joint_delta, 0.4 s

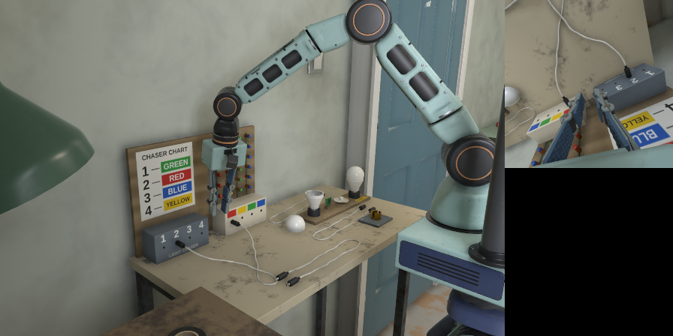R joints -30 34 5 92 -14 47 54, 534 283 122, 20 -3 -98, 21 98 2, 24. Torso joints 336. Base. Camera -284 953 523, 69 -67 -27, -70 -72 -1

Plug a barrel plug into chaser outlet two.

R565432446608526461540500 B500500500
